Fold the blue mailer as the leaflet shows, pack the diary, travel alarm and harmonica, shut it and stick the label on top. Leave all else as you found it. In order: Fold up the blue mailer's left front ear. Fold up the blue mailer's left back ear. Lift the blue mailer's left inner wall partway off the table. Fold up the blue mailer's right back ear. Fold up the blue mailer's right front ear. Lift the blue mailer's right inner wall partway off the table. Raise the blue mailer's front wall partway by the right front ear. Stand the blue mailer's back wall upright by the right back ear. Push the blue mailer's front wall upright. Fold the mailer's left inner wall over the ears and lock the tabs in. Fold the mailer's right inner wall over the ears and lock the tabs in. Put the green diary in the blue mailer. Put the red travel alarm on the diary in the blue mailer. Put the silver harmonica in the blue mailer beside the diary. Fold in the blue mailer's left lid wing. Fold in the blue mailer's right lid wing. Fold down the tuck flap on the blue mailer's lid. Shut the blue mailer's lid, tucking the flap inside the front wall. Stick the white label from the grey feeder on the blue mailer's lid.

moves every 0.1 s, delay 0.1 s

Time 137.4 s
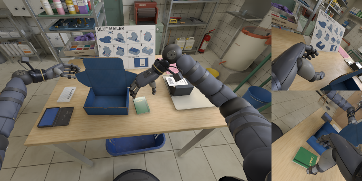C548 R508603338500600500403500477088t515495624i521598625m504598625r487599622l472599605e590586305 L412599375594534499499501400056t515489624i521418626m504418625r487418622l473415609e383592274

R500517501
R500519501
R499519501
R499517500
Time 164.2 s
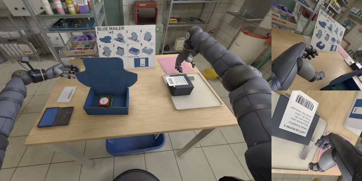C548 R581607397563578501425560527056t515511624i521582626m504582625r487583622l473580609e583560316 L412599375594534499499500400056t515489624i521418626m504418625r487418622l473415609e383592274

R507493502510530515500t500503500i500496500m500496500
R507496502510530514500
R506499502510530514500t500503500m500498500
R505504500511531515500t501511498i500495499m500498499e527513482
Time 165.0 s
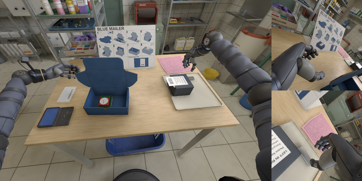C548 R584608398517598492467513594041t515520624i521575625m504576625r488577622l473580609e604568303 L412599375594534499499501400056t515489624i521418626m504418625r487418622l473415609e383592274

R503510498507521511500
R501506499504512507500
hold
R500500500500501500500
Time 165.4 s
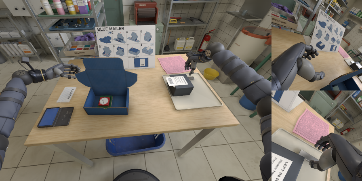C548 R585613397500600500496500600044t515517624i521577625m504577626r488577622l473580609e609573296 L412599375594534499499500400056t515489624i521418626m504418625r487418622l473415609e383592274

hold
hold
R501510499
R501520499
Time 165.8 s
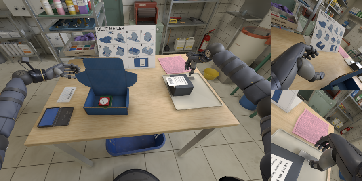C548 R585613397500600500497500600044t515517624i521577625m504577626r488577622l473580609e609573296 L412599375594534499499500400056t515489624i521418626m504418625r487418622l473415609e383592274

R500524499
R500523499
R500519499
R500515499
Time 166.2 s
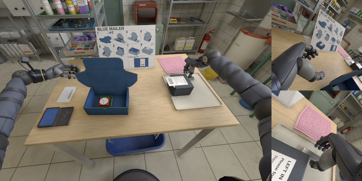C548 R585622397500600500497500600044t515517624i521577625m504577626r488577622l473580609e609577295 L412599375594534499499500400056t515489624i521418626m504418625r487418622l473415609e383592274

R500511500
R500510500
R500506500
hold
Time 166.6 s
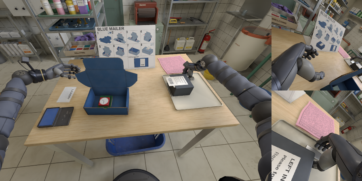C548 R586627397500600500497500600044t515517624i521577625m504577626r488577622l473580609e608579295 L412599375594534499499501400056t515489624i521418626m504418625r487418622l473415609e383592274

Rm500501500
hold
Rt500504500i500496500m500495500r500495500l500496500
Rt500505500i500495500r500494500
Ri500495500m500494500r500494500l500496500
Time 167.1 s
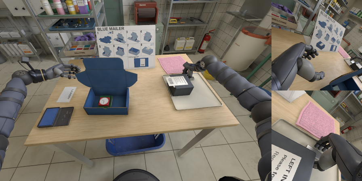C548 R585628397500600500497500600041t515519624i521575625m504575626r488575622l473577609e608579295 L412599375594534499499501400056t515489624i521418626m504418625r487418622l473415609e383592274

Rt500504500i500495500m500494500r500494500l500496500
Rt500504500i500495500m500494500r500494500l500495500
Ri500495500m500494500r500494500
Rt500504500i500495500m500494500r500494500l500495500
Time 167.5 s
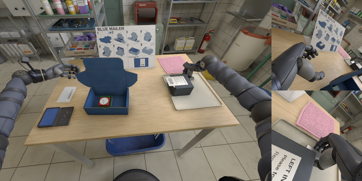C548 R586628397500600500497500600029t515524624i521568625m504568626r488567622l473572609e608579295 L412599375594534499499501400056t515489624i521418626m504418625r487418622l473415609e383592274

Rt500504500i500495500m500494500r500494500l500495500
Rt500499500i500495500m500494500r500499499l500495500
Rt500501500i500499500m500498499r500498499l500494500
Rt500509498i500497499m500498499r500498499l500493500
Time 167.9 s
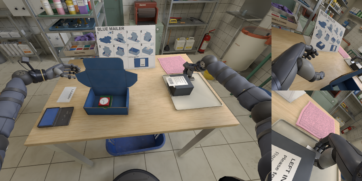C548 R586628397500600500497500600025t515524625i521564626m504563626r487563622l473566609e608579295 L412599375594534499499501400056t515489624i521418626m504418625r487418622l473415609e383592274

Rt501517496i500495498m501498498
Rt501520494i500492497m501496498
Rt501518495r500497499
Ri499490497m500494498l500499500
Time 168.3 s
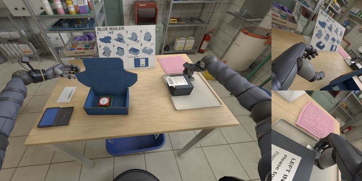C548 R585628397500600500497500600022t516527624i521564625m504564625r487563622l473560609e608579295 L412599375594534499499501400056t515489624i521418626m504418625r487418622l473415609e383592274

hold
Rr501497499
R500497500
R500484500
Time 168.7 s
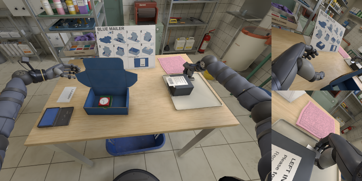C548 R585628397500600500497500600022t516527624i520564625m504563625r487562621l473559609e608579295 L412599375594534499499501400056t515489624i521418626m504418625r487418622l473415609e383592274

R500468500
R501454500
R500448498e506478503
R496453492500497500500t499517495
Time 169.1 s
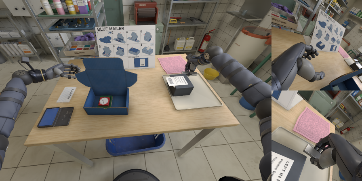C548 R586613397500600500497500600022t516527624i520564625m504563625r488562621l473559609e609575296 L412599375594534499499500400056t515489624i521418626m504418625r487418622l473415609e383592274

R487463483500493500500
R473472468500488500500
R460479455500482500500
R454488453499478500500
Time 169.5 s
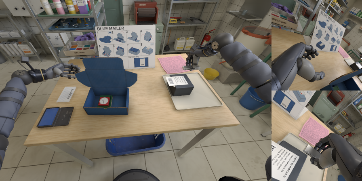C548 R577598387500600501484499599022t516527624i520564625m504563625r488562621l473559609e614569293 L412599375594534499499500400056t515489624i521418626m504418625r487418622l473415609e383592274

R452496456499476500500
R449500459499473500500
R447501458499470501500
R444501458499468501500e496503504
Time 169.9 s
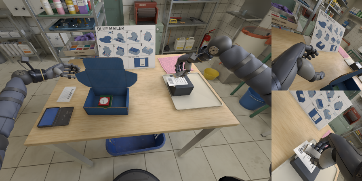C548 R557596368501600501449500586022t516527624i520564625m504563625r488562621l473559609e618569288 L412599375594534499499500400056t515489624i521418626m504418625r487418622l473415609e383592274

R442501458499466501500e491504510
R441500459499466501500
R441501461499468500500
R442501465500472500500t498517495i500490497
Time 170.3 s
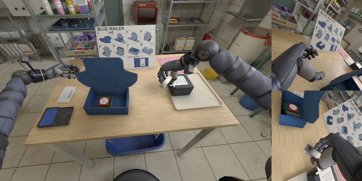C548 R532596350501600500415500552022t516527624i520564625m504563625r488562621l473559609e614571292 L412599375594534499499501400056t515489624i521418626m504418625r487418622l473415609e383592274

R444501469500475501500
R444502476499479501500
R442503483499483501500
R439505494500485500500
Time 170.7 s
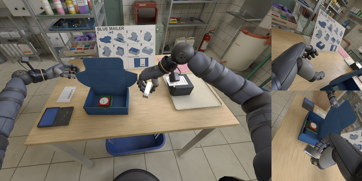C548 R508597339500600500402500520022t516527624i521564625m504563625r488562621l473559609e601575303 L412599375594534499499501400056t515489624i521418626m504418625r487418622l473415609e383592274

R437507504500487500500e445501528
R441510508500489500500
R450512509501492501500
R464518506
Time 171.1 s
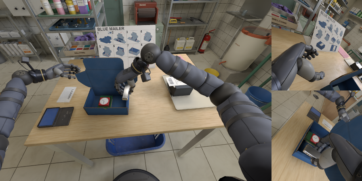C548 R483601340501600500400501501022t516527624i521564625m504563625r488562621l473559609e579577314 L412599375594534499499500400056t515489624i521418626m504418625r487418622l473415609e383592274

R477524504
R487530502
R493533501
R497533500500500500500
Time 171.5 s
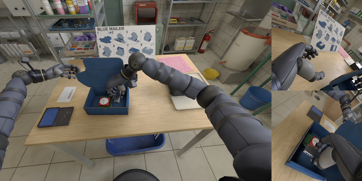C548 R473612341500600500400500500022t516527624i521564625m504563625r488562621l473559609e568581315 L412599375594534499499500400056t515489624i521418626m504418625r487418622l473415609e383592274

R499530500
R500526500
R501520500
R501514500
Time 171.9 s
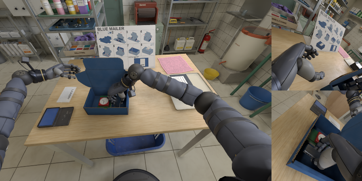C548 R472624341500600500400500499022t516527624i521564625m504563625r488562621l473559609e568587313 L412599375594534499499500400056t515489624i521418626m504418625r487418622l473415609e383592274

R500511500
R500506500
hold
hold
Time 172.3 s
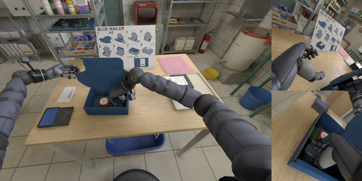C548 R472628342500600500400500500022t516527624i521564625m504563625r488562621l473559609e568590312 L412599375594534499499501400056t515489624i521418626m504418625r487418622l473415609e383592274

Rt499509498i500495499m500498499r500499500 L503500500
Rt501500500i500499500m500499500r500499500 L505500500
Rt500499500i500502500m500501500r500502500l500502500 L507500500
Rt500498500i500503500m500503500r500503500l500503500 L508499500500499500500
Rt499497500i500504500m500504500r500505500l500505500 L507499500
